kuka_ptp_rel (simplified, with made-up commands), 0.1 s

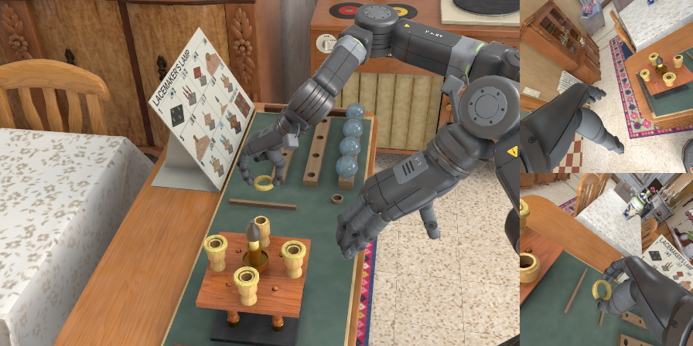R joints 99 42 -99 103 58 -80 83, 540 -197 190, 0 0 -100, 95 -32 0, 39, tips 15 19 124, 24 73 126, 7 73 126, -10 42 57, -22 41 51. L joints 116 59 -67 116 90 -104 57, 380 245 431, 0 0 -100, -100 0 0, 96, tips 15 12 123, 21 -106 124, 4 -106 125, -13 -107 122, -28 -104 102. Torso joints 361. Base. Camera 545 818 994, 0 -79 -61, -100 4 -6

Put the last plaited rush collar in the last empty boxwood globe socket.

R: PTP_REL {A1 0.18, A2 -3.41, A3 0.91, A4 -1.68, A5 0.64, A6 -1.43, A7 0.58}
R: GRIP(23.7)
L: PTP_REL {A1 0.00, A2 0.04, A3 0.00, A4 0.05, A5 0.01, A6 0.01, A7 0.02}
